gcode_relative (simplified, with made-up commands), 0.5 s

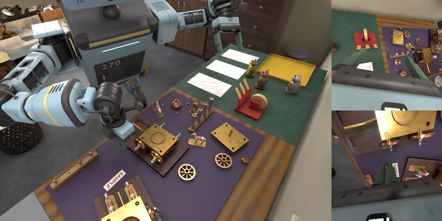R 527 -166 879, -1 0 -100, 95 32 -1, 9. L 440 391 1047, 64 -17 -75, -6 -98 18, 110. Base. Camera 929 -213 1399, -62 35 -70, 52 86 -3

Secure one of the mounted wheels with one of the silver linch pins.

T1 G91 G1 X8.1 Y32.4 Z-6.4 A-0.2 B0.2 C-0.4 S0.0
